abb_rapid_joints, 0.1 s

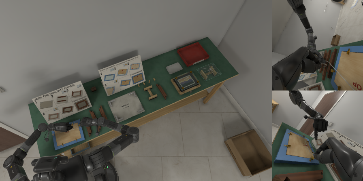R joints 24 64 -55 108 142 -19 -92, 398 -161 79, 28 50 -82, 40 71 57, 0, tips 15 42 125, 17 51 126, 6 45 63, -10 43 56, -22 42 51. L joints 55 25 -73 84 125 -52 -111, 404 -83 122, 16 -65 -74, 64 64 -42, 0, tips 15 -41 125, 17 -50 125, 6 -45 63, -10 -43 56, -22 -42 51. Torso joints 391. Base. Camera -244 -359 1709, 41 -21 -89, -43 -90 1
T_ROB_R: MoveAbsJ [23.9,63.9,-55.3,107.7,142.5,-19.2,-91.7], vmax, fine, tool0;
T_ROB_R: g_MoveTo 0.0;
T_ROB_R: Set_thumb [14.5,42.0,124.6];
T_ROB_R: Set_index [17.2,51.2,125.6];
T_ROB_R: Set_middle [6.2,45.2,62.5];
T_ROB_R: Set_ring [-10.0,43.2,55.8];
T_ROB_R: Set_little [-21.9,41.9,50.7];
T_ROB_L: MoveAbsJ [55.2,24.9,-72.8,84.4,125.3,-52.5,-110.6], vmax, fine, tool0;
T_ROB_L: g_MoveTo 0.0;
T_ROB_L: Set_thumb [14.9,-41.1,125.1];
T_ROB_L: Set_index [16.7,-50.5,125.3];
T_ROB_L: Set_middle [6.5,-44.7,62.9];
T_ROB_L: Set_ring [-10.0,-42.8,55.8];
T_ROB_L: Set_little [-21.8,-41.8,50.6];
Set_torso [391.2];
Set_base [0.0,0.0,0.0];

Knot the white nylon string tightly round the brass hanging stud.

T_ROB_R: Set_thumb [15.8,54.3,120.3];
T_ROB_R: Set_index [18.6,38.6,120.8];
T_ROB_R: Set_middle [6.2,44.9,63.2];
T_ROB_R: Set_ring [-10.1,43.5,55.6];
T_ROB_R: Set_little [-21.5,41.9,50.7];
T_ROB_L: MoveAbsJ [56.7,20.8,-73.5,77.5,127.3,-63.5,-114.4], vmax, fine, tool0;
T_ROB_L: Set_thumb [16.0,-55.8,120.1];
T_ROB_L: Set_index [18.8,-38.5,120.9];
T_ROB_L: Set_middle [6.5,-44.5,62.7];
T_ROB_L: Set_ring [-10.1,-43.1,55.7];
T_ROB_L: Set_little [-21.3,-41.4,51.2];
